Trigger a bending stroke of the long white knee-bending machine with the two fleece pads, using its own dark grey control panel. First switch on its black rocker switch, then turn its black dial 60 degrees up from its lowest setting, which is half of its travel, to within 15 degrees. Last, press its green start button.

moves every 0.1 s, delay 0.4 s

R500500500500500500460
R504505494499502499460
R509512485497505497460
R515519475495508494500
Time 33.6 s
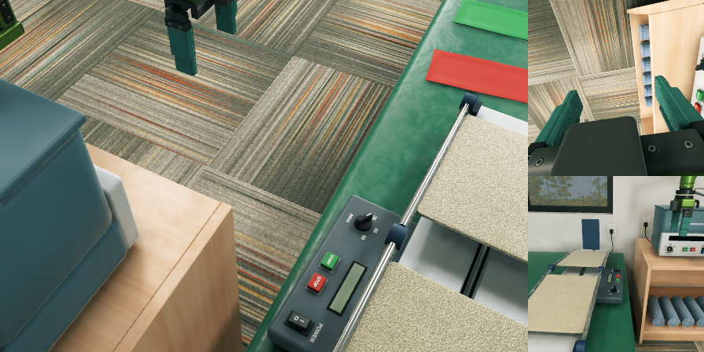C551 R479618401500600500453500412094e402548404

R519524467493510492460
R521526463492511491460
R521526463492510491460
R520526462492510491460
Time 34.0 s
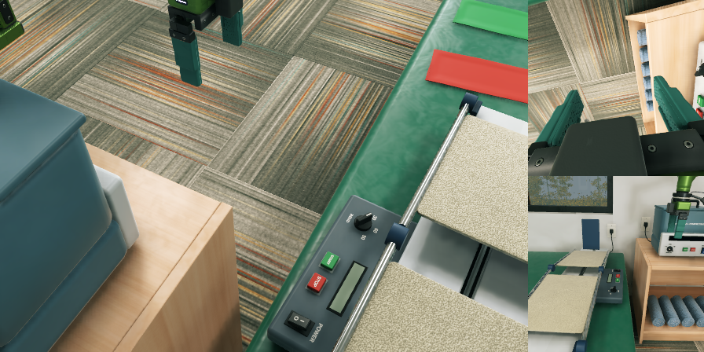C551 R482621396503600497449499414085e404549404

R520526461491510490460
R520527461491510490460
R519527462491509491500
R519526462491508491500
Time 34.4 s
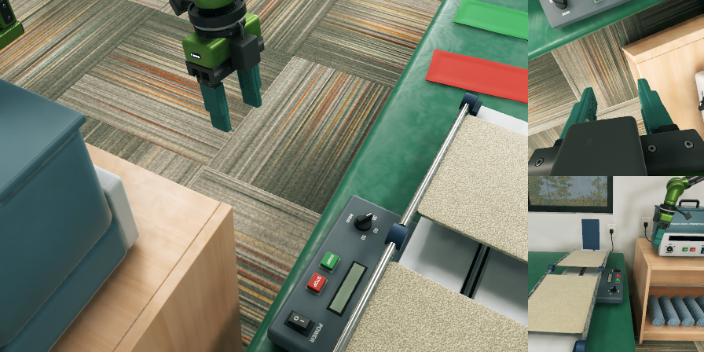C551 R491633380514598484435497424048e409552402

R518527462491508491500
R518528462491508492500
R517529464491507492500
R516530465491505492500
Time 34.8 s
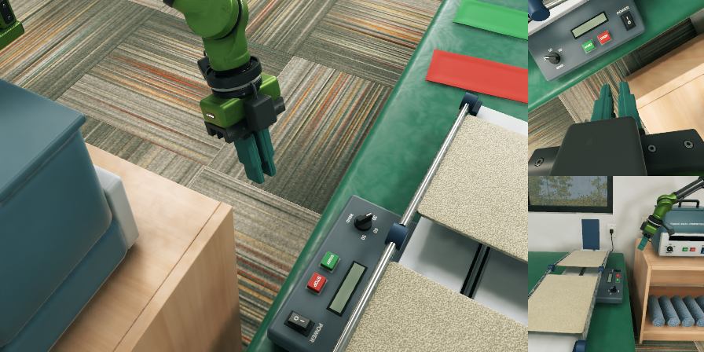C551 R500645363524592468425497434003e417559401

R516530466491504493500
R514530468492504494500
R512528473493502495500
R509523480495501496500
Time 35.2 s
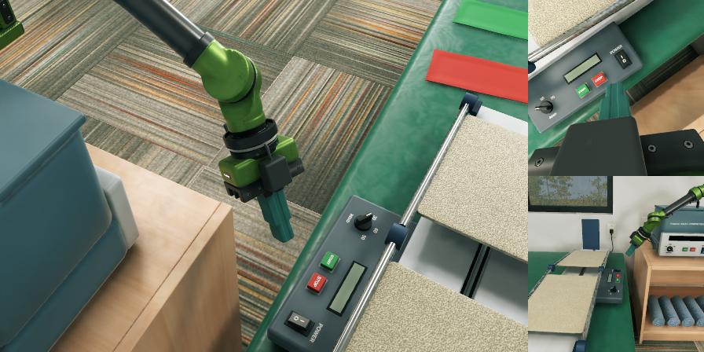C551 R507658346530583453417498444000e426571400

R506518486496500497500
R504512492497500498500
R502505497499500499500
hold
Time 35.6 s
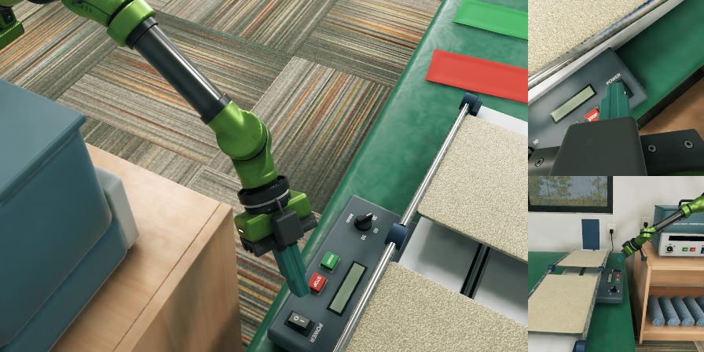C551 R513670333534575443415499448000e434586399

hold
R500501500
R503508496
R506516493
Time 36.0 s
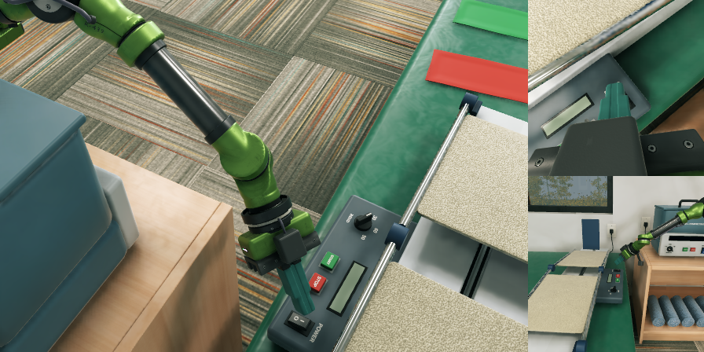C551 R514675330536572441415500448000e436593399

R504518494
R502515497
R501512499
R500510500
R499508500
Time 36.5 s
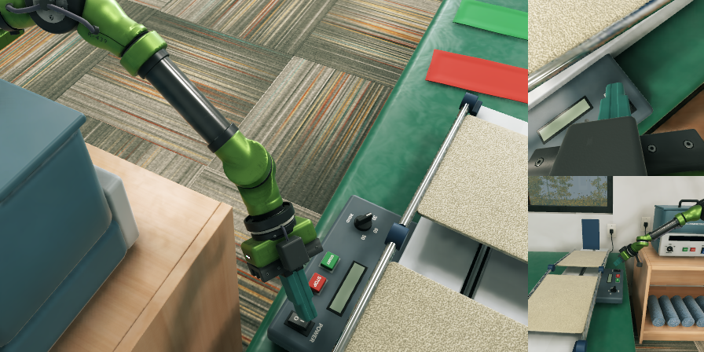C551 R515678328535573441415500448000e437597397

hold
R498505501
hold
R498503502
